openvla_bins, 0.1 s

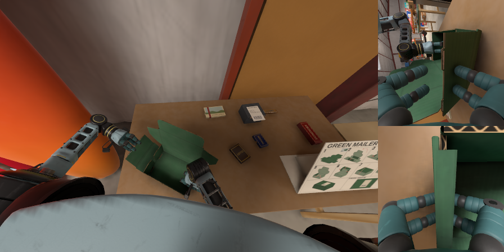R 20 296 641, -6 62 78, -90 -38 23, 3, tips 18 -9 108, 19 11 109, -19 11 108, -19 -9 109. L -236 109 601, 84 55 6, -31 38 87, 38, tips 18 27 112, 19 -27 112, -19 -27 111, -19 28 112. Base. Head 10 57. Camera 702, 0 -54 -84

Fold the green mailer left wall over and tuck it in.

128 128 128 128 128 128 0 128 128 128 128 128 128 128 128 128 128 128 128 137 129 121 120 142 120 87 128 128 128 128 128 128 128 128 128 128 128 128 128 128 128 128 128
